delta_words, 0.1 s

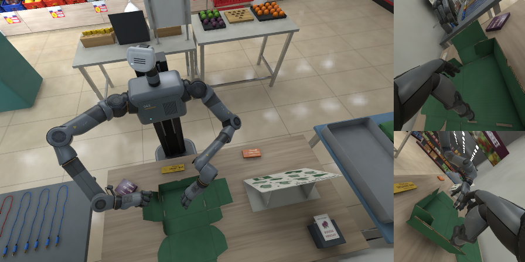R -299 1015 238, 41 91 -4, 88 -39 26, 27, tips 17 17 108, 27 76 109, 6 44 75, -13 40 67. L -69 1084 281, -3 100 -8, 80 7 60, 96, tips 17 13 122, 29 -106 123, 6 -107 125, -18 -107 121. Base. Camera 1975, -3 83 55, 100 4 0

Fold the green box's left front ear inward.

R down 1 away 1 close 1t500500500i500500501m500500500r500500500 L right 20 up 10 away 21 tipnear 2 ccw 11 tipleft 1 close 1t500499500i500500500m500500500r500500500 B500500500
